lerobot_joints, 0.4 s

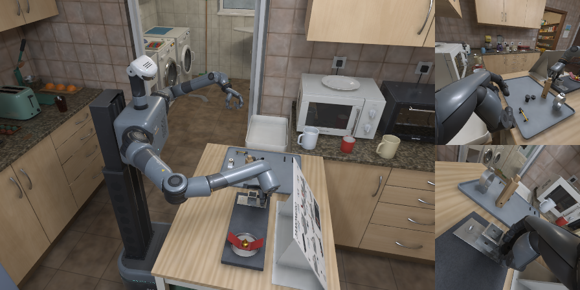R joints 62 57 -54 77 112 -73 -59, 636 -206 57, -1 0 -100, 9 100 0, 30, tips 17 23 124, 26 69 125, 6 71 125, -13 41 67. L joints -17 69 38 124 112 -64 20, 464 324 222, -1 -66 -75, -98 17 -13, 12, tips 17 -26 108, 26 -66 109, 6 -44 74, -13 -40 66. Torso joints 659. Base. Camera 552 -1178 1005, -10 82 -56, 99 12 0
{"right_j1.pos": 62.2, "right_j2.pos": 57.4, "right_j3.pos": -53.8, "right_j4.pos": 77.1, "right_j5.pos": 111.7, "right_j6.pos": -72.5, "right_j7.pos": -59.0, "right_grip.pos": 32, "right_thumb_x.pos": 16.8, "right_thumb_y.pos": 23.2, "right_thumb_z.pos": 124.1, "right_index_x.pos": 25.5, "right_index_y.pos": 69.4, "right_index_z.pos": 125.2, "right_middle_x.pos": 5.6, "right_middle_y.pos": 71.0, "right_middle_z.pos": 124.5, "right_ring_x.pos": -13.1, "right_ring_y.pos": 40.7, "right_ring_z.pos": 67.0, "left_j1.pos": -17.3, "left_j2.pos": 69.4, "left_j3.pos": 37.5, "left_j4.pos": 124.0, "left_j5.pos": 111.6, "left_j6.pos": -64.5, "left_j7.pos": 20.3, "left_grip.pos": 13, "left_thumb_x.pos": 17.4, "left_thumb_y.pos": -26.1, "left_thumb_z.pos": 108.1, "left_index_x.pos": 25.7, "left_index_y.pos": -66.1, "left_index_z.pos": 108.9, "left_middle_x.pos": 5.6, "left_middle_y.pos": -44.1, "left_middle_z.pos": 74.4, "left_ring_x.pos": -13.1, "left_ring_y.pos": -40.4, "left_ring_z.pos": 66.3, "t1.pos": 658.7, "forward.pos": 0.0, "left.pos": 0.0, "turn_left.pos": 0.0}

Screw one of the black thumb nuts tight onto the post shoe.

{"right_j1.pos": 64.0, "right_j2.pos": 54.6, "right_j3.pos": -53.9, "right_j4.pos": 72.1, "right_j5.pos": 113.5, "right_j6.pos": -78.4, "right_j7.pos": -68.2, "right_grip.pos": 8, "right_thumb_x.pos": 17.3, "right_thumb_y.pos": 26.7, "right_thumb_z.pos": 123.4, "right_index_x.pos": 25.2, "right_index_y.pos": 66.1, "right_index_z.pos": 124.5, "right_middle_x.pos": 5.6, "right_middle_y.pos": 66.7, "right_middle_z.pos": 124.3, "right_ring_x.pos": -13.1, "right_ring_y.pos": 39.7, "right_ring_z.pos": 67.0, "left_j1.pos": -17.6, "left_j2.pos": 69.3, "left_j3.pos": 37.9, "left_j4.pos": 124.5, "left_j5.pos": 111.5, "left_j6.pos": -64.5, "left_j7.pos": 20.5, "left_grip.pos": 13, "left_thumb_x.pos": 17.4, "left_thumb_y.pos": -26.2, "left_thumb_z.pos": 108.1, "left_index_x.pos": 25.3, "left_index_y.pos": -66.2, "left_index_z.pos": 108.8, "left_middle_x.pos": 5.6, "left_middle_y.pos": -44.1, "left_middle_z.pos": 74.6, "left_ring_x.pos": -13.3, "left_ring_y.pos": -40.0, "left_ring_z.pos": 65.8, "t1.pos": 659.3, "forward.pos": -0.1, "left.pos": 0.0, "turn_left.pos": 0.0}
